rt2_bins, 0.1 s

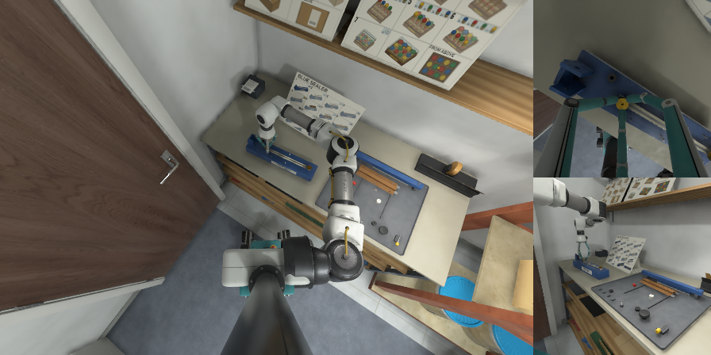R 622 -20 86, 0 -1 -100, -45 -89 1, 18, tips 0 -15 198, 13 7 198, -14 8 199. Base. Camera 48 -5 1103, 36 -1 -93, -3 -100 0

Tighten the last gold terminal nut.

0 128 128 128 128 128 85 251 128 128 128 128 128 128 128 128 128 128 128 128
